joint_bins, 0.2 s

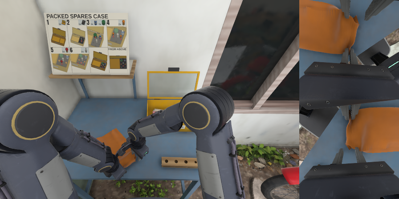R joints -40 48 -2 106 -16 37 -84, 361 70 35, -1 10 -100, 68 73 6, 38. L joints -36 27 -28 145 -57 5 22, 295 147 20, 18 -9 -98, -68 -73 -6, 5. Torso joints 476. Base. Head 0 41. Camera 56 1 697, 75 0 -66, 0 -100 0

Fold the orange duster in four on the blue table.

128 125 129 128 128 132 128 87 128 128 128 128 128 128 128 9 128 128 128 128 128 128
